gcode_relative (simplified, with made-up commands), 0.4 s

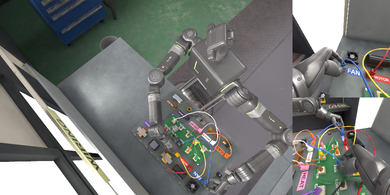R 432 270 66, -60 13 -79, 28 96 -5, 2, tips 15 33 124, 16 55 126, 7 45 63, -10 43 56, -22 41 51. L 429 528 54, 41 -44 -80, -73 -68 -1, 0, tips 16 -36 124, 17 -59 125, 7 -45 63, -10 -43 56, -22 -42 51. Base. Camera 647 241 1169, -17 -29 -94, -85 53 -1

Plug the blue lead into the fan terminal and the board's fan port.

T1 G91 G1 X0.0 Y0.0 Z0.0 A0.0 B0.0 C0.0 S0.0
T2 G91 G1 X0.3 Y0.2 Z-0.1 A-0.3 B-0.2 C-0.6 S0.0
